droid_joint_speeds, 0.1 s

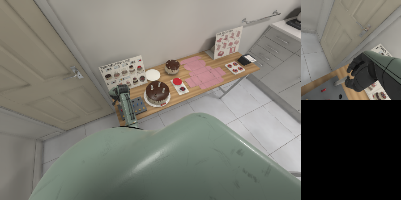R joints 25 12 94 19 -74 -36, 618 -169 944, 1 -5 -100, 99 17 0, 20, tips 20 37 149, 31 77 150, 8 76 150, -14 49 79. Torso joints 788. Base. Head -44 60. Camera 78 -46 1751, 36 -35 -87, -69 -72 0

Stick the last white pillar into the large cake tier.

[0.00, -0.01, -0.14, 0.02, 0.14, -0.05, 0.90, 0.000, 0.011, 0.000, 0.000, 0.000, 0.000, 0.000, -0.011, 0.000, 0.000, 0.000, 0.000, 0.000, 0.000, 0.000, 0.00, 0.00, 0.00]
